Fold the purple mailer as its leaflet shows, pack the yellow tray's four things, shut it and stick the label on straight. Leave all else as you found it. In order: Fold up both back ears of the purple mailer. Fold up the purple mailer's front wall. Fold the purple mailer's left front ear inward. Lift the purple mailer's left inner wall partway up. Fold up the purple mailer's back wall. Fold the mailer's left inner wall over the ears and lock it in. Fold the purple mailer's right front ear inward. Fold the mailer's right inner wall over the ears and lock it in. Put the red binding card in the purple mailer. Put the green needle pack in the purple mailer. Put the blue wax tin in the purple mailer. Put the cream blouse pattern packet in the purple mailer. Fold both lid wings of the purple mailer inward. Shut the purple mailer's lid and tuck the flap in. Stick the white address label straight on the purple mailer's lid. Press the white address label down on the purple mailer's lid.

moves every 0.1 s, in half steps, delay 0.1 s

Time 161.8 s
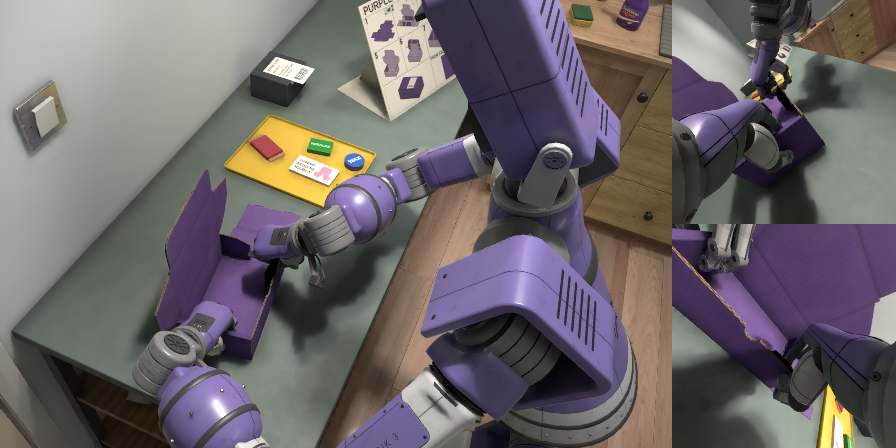C548 R487738432510594533402502521010t518530607i517566607m506544568r490541560e552709468 L465741387504598522471522407005t517461623i524441625m506441624r490456555e506695305

R500498530498500494500t499491499i499508500m500500504r500499504
R508486540499498498500t499495500i499505500m500500503r500499503
R516464550500496504500t500497499i500502500m500500503r500500503
R515454548498490507500t500501500i500498500r500500502
R502466535496478506500
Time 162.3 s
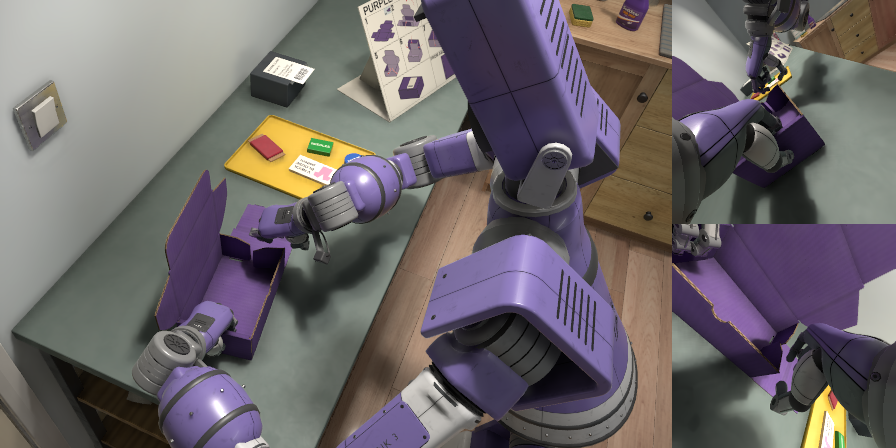C548 R490732442507594532402502518021t517522606i517572607m506543573r490540566e558705478 L465741387504598522471522407005t517461623i524441625m506441624r490456555e506695305

R489484523492468501500m500500501
R485498516491466499500e525472544
R484502514491466499500
R484502514489466498500
R484502514489464498500
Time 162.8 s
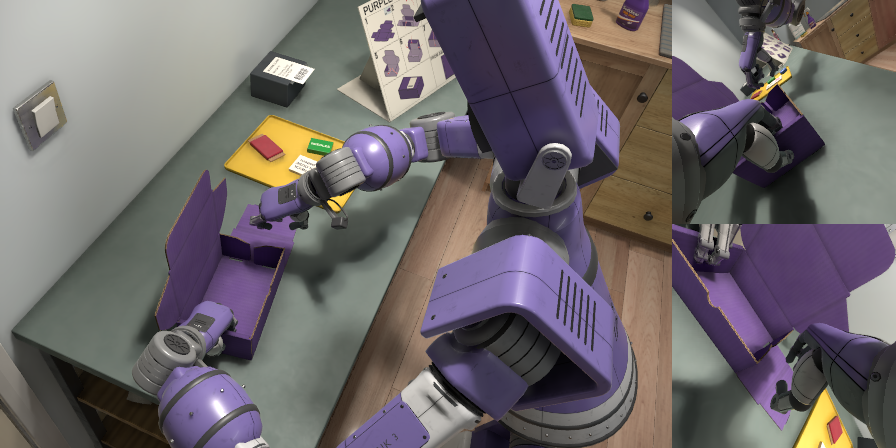C548 R487730447498597525401502487019t517523606i517570607m506543574r490540566e565698489 L465741387504598522471522407005t517461623i524441625m506441624r490456555e506695305

R485504516489464500500
R485504516489464500500
R485502516489464498500
R487502516489464498500
R487502516489466498500
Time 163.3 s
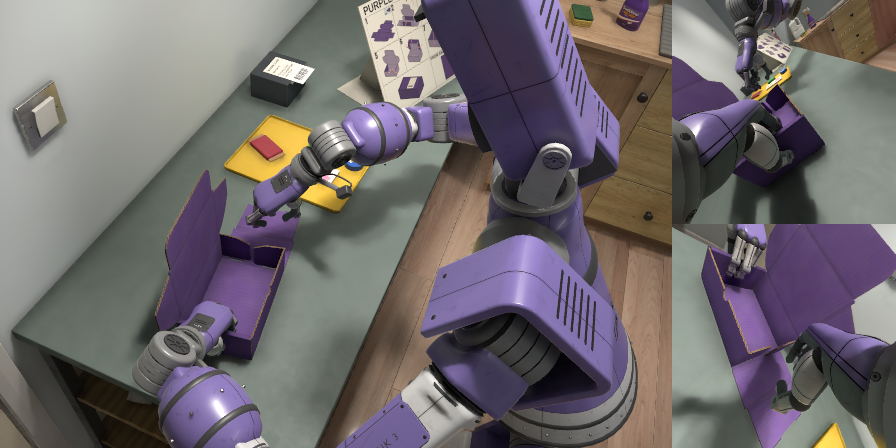C548 R483730451493599514411500455019t517523606i517570607m506543574r490540566e569692496 L465741387504598522471522407005t517461623i524441625m506441624r490456555e506695305

R487502516489466500500
R487502517491464499500
R488502519490464497500
R490504519489464498500
R490504519489464500500
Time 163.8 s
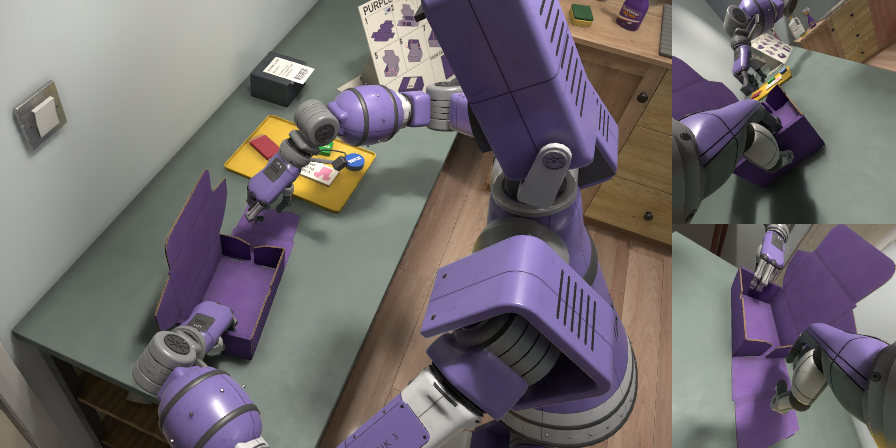C548 R481731455492600504428497431019t517523606i517570607m506543574r490540566e569688498 L465741387504598522471522407005t517461623i524441625m506441624r490456555e506695305

R490504521491464499500
R489506523490464497500
R491512527489466498500
R493522534489466500500
R496534546489468500500
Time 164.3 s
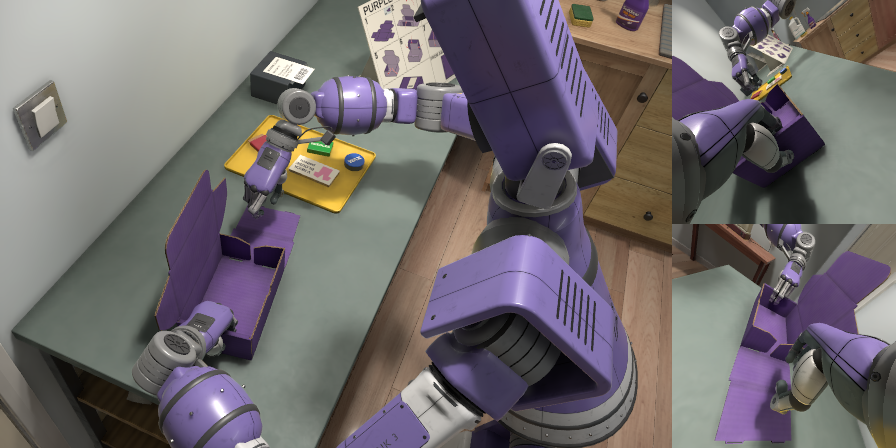C548 R479732460493599491453489412019t517523606i517570607m506543574r490540566e563687496 L465741387504598522471522407005t517461623i524441625m506441624r490456555e506695305

R502552559491476499500
R509566565494488500500
R511562558496496501500
R505536530
hold
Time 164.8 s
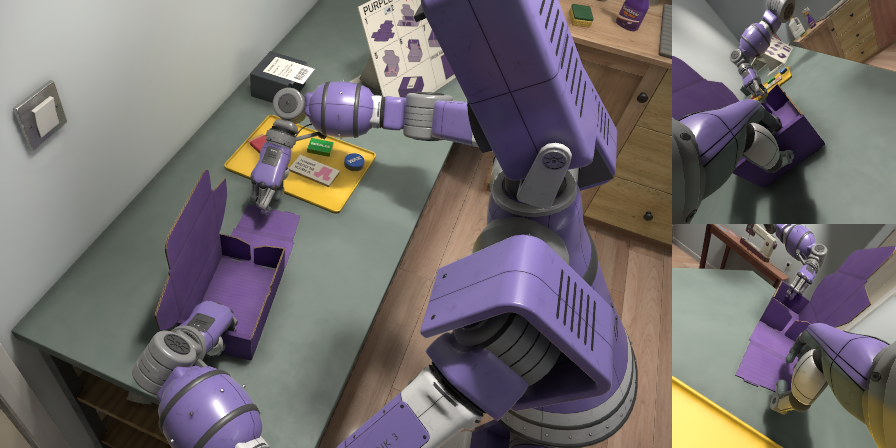C548 R481746475494598483467482408019t517523606i517570607m506543574r490540566e558690492 L465741387504598522471522407005t517461623i524441625m506441624r490456555e506695305

hold
hold
R498512501 Lt500491497i499506498m499504498
R501526497500502500500 Lt501482493i498511496m499509496r500501502
R503532497 L505530496t502475488i497515494m499512494
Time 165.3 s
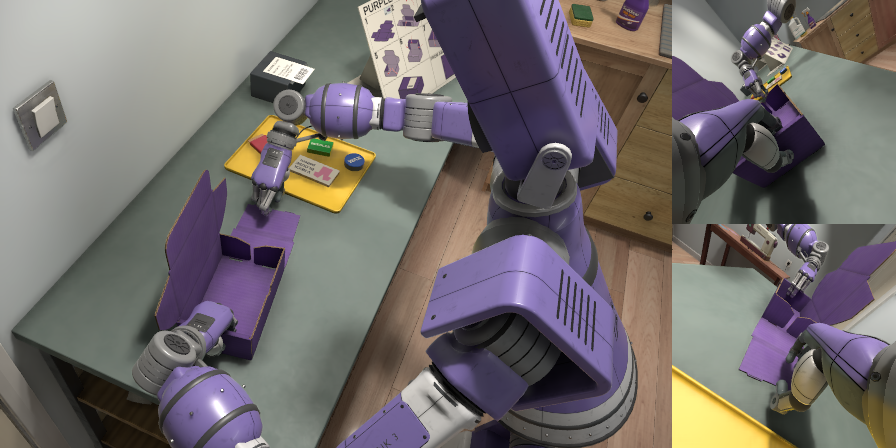C548 R481748474494598483466482408019t517523606i517570607m506543574r490540566e558691491 L465741387504598522471522407005t517461622i524441625m506442624r490457555e506695305

R503528497 Lr500500501
R499518492 L506530498t502475488i498516494m500512494
R495508487
R494506485e500498500
R494504485
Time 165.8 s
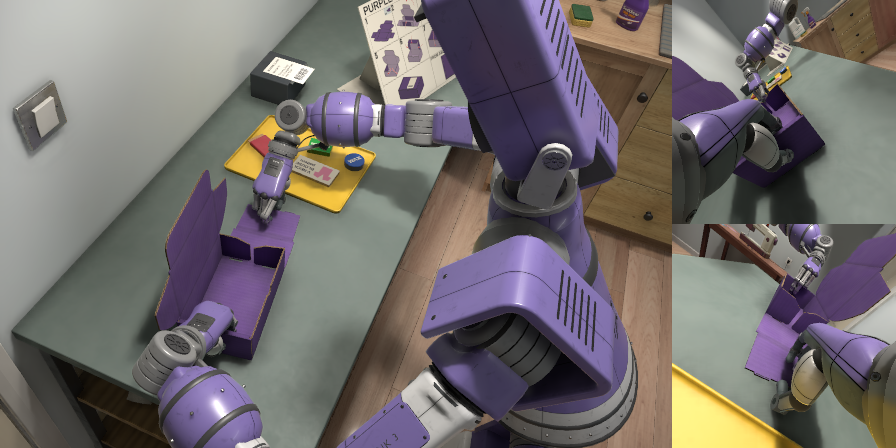C548 R481752473494599484466483408020t516522606i517570607m506543574r490540566e558693490 L465741387504598521471522407003t517460622i524441625m507442624r490456555e506695305

R495504487491500503500t501502500
R496502489481500507500t501503500
R497500491477500508500t501504500
R496498489479500506500t501505499
R496496489482500504500t501506499
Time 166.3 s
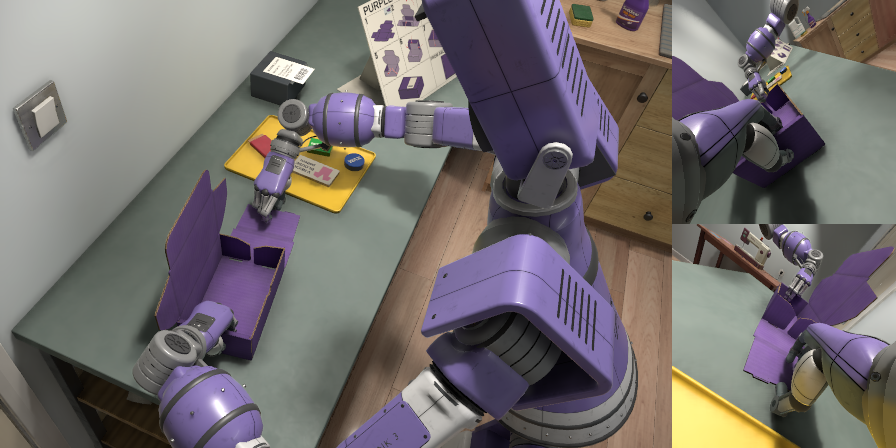C548 R481750472489595472466470411022t516520608i517570607m506543574r490540566e558694489 L465741387503598521471521407003t517460623i524442625m507442624r490456555e506695305

R495492487486498503500
R495486487491498503500t502508497
R494482485492500503500t502509497
R495488487
R495496487t501510497
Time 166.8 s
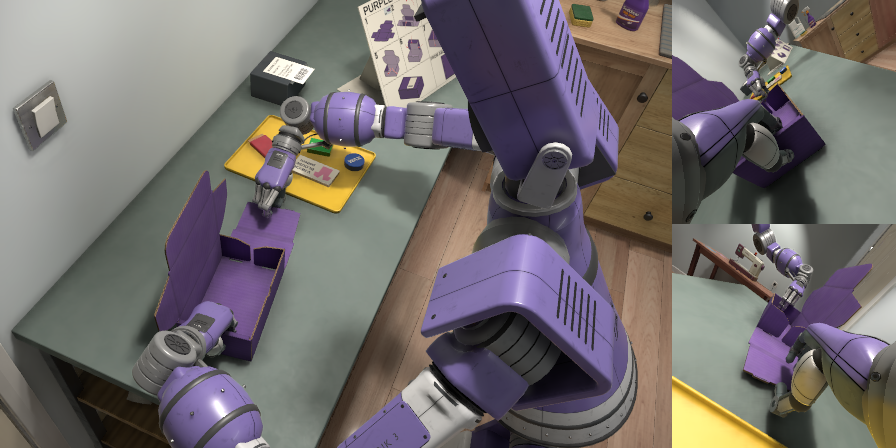C548 R481747471487593466467463413022t517520607i517570607m506543574r490540566e559694490 L465741387503598521471521407003t517461623i524442625m507443624r490456555e506695305

hold
Rt502510498
hold
R493500488
R494490483500498500500t502509499
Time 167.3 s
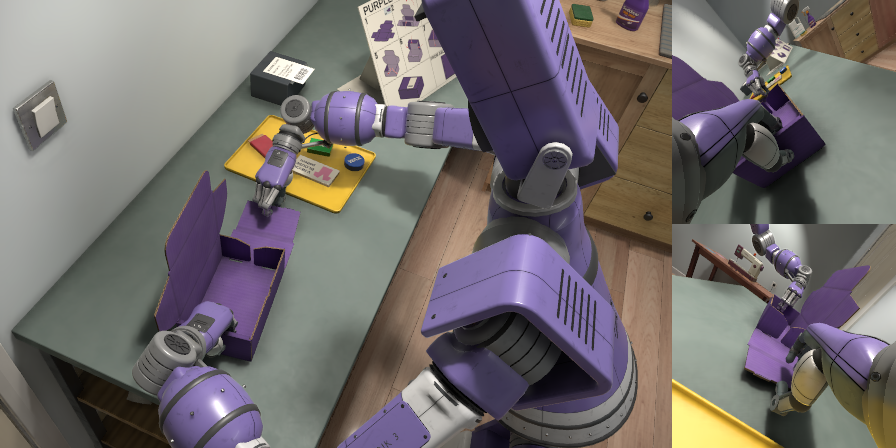C548 R481746471487593466467463413020t517522606i517570607m506543574r490540566e559694490 L465741387503598521471521407003t517461623i524442625m507443624r490456555e506695305

R492478479502498499500
R491470476503500497500
R491468469503500497500t501508500
R491470463504500499500
R489474459504500499500
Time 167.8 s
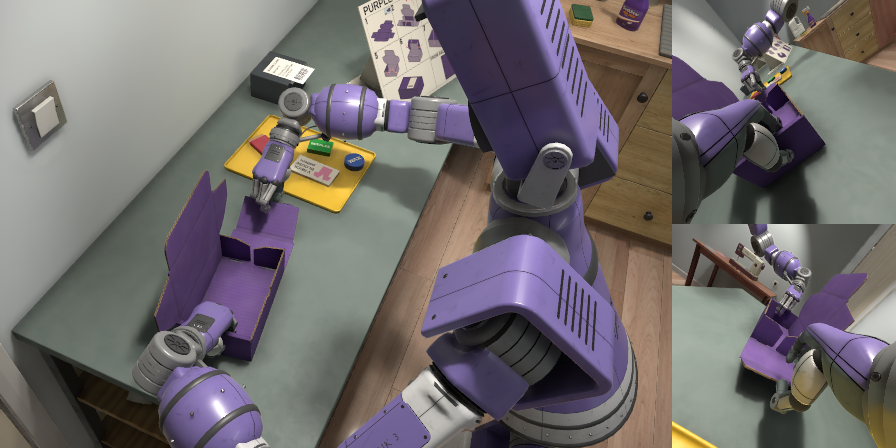C548 R480738467488594469467467412017t517526605i517570607m506543574r490540566e561692492 L465741387503598521471521407003t517461623i524442625m507443624r490456555e506695305

R489488459505500496500
R489500459509500495500t501499502i500502500e491494499
R489514466513498495500t500496503e489496498
R490522474513498495500t500493504i500502500e488500496
R493510475514500493500t499491505i500503500
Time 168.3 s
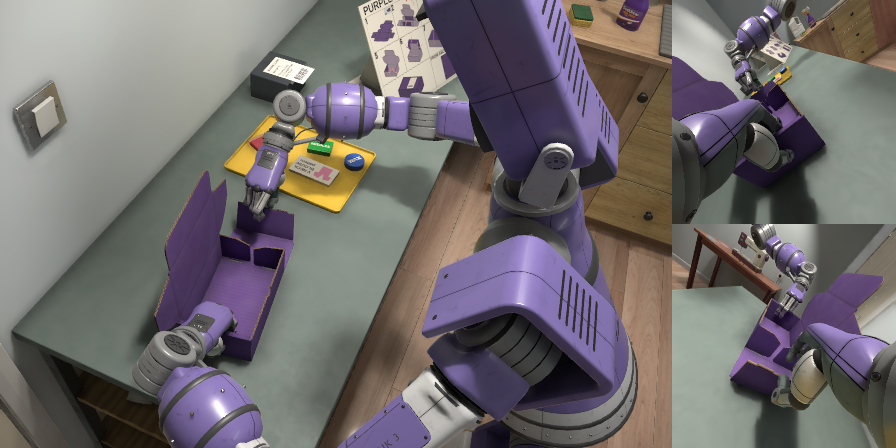C548 R478735458491597478467476409013t518531602i517572607m506543574r490540566e559690493 L465741387503598521471521407003t517461623i524442625m507443624r490456555e506695305

R492492473516500492500i500501500
R486474456518500491500t497485506i499505500
R482460439520500491500t497485505
R482456428521500492500t498491501
R481466426519500493500t500499499
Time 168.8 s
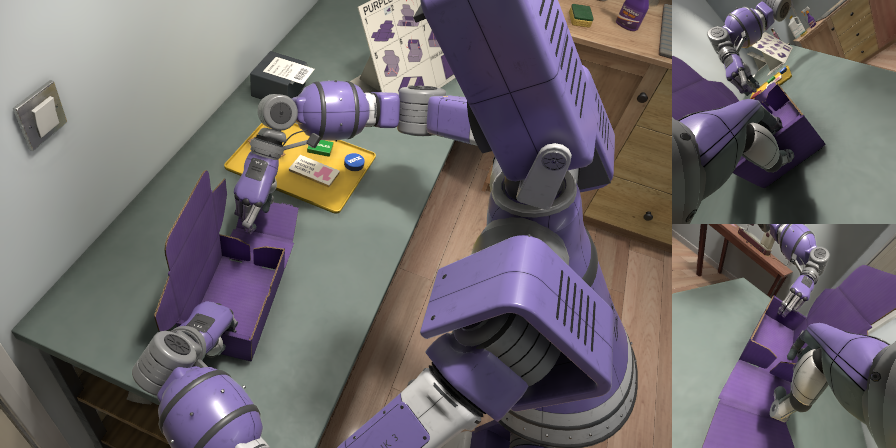C548 R476728446498600495465495406034t514512609i516578607m506543574r490540566e552686491 L465741387504598521471521407003t517461623i524442625m507443624r490456555e506695305

R482482428517500494500t501503498
R484496438515500494500t501503498
R489500459511500496500t501502499
hold
hold
